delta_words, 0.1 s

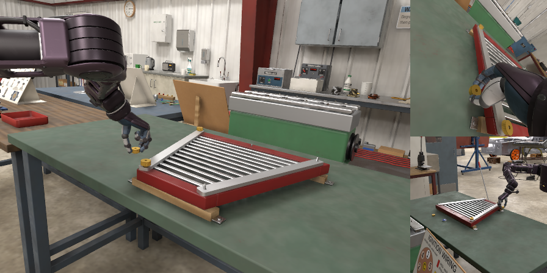R -182 264 775, 1 100 0, 78 0 62, 19, tips 12 23 104, 20 55 105, 5 54 105, -9 34 49, -18 33 45. Base. Camera 335, 2 27 96, 100 -7 0

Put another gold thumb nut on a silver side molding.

R right 22 up 37 near 24 ccw 5 close 15t501509497i499495499m500496498r500501498l500501499 B500500500
